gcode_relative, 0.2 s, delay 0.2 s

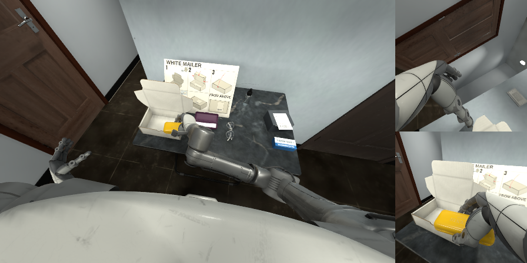R 472 170 139, 7 56 -83, 99 7 13, 49, tips 13 17 134, 26 82 135, 7 82 135, -11 82 131. L 282 548 186, 94 -29 17, -29 -96 -4, 104, tips 9 10 133, 25 -112 135, 7 -113 135, -11 -113 131. Base. Camera 119 13 701, 52 8 -85, 16 -99 0

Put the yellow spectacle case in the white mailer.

T1 G91 G1 X0.0 Y0.0 Z0.0 A0.0 B0.0 C0.0 S34.1
M100 (base) -16.3 51.9 -2.0
